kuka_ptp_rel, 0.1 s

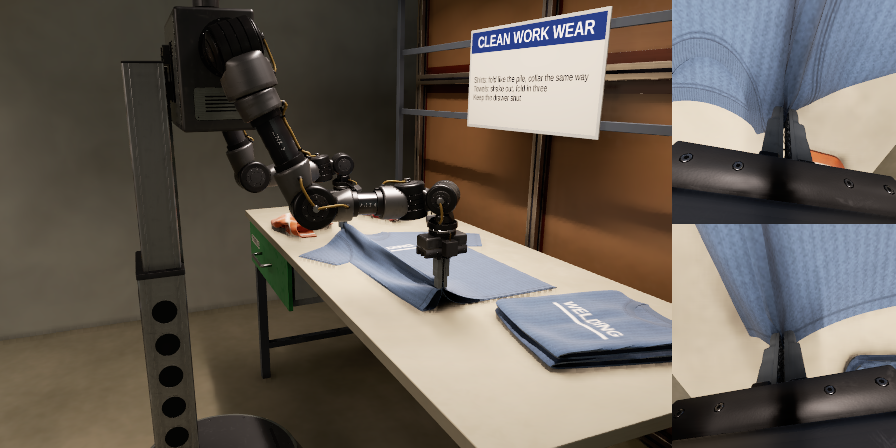R joints 18 6 7 79 31 -98 50, 510 -387 885, 1 0 -100, 100 2 1, 4. L joints 14 -1 3 85 -13 -100 -79, 503 252 884, 0 0 -100, -100 -1 0, 4. Torso joints 945. Base. Camera -141 -1445 1340, 33 91 -24, 94 -35 -1

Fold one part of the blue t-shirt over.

R: PTP_REL {A1 -1.08, A2 -0.50, A3 0.76, A4 3.68, A5 0.23, A6 0.46, A7 -0.73}
R: GRIP(1.9)
L: PTP_REL {A1 -1.09, A2 0.01, A3 -0.21, A4 3.33, A5 -0.11, A6 0.75, A7 0.44}
L: GRIP(1.8)
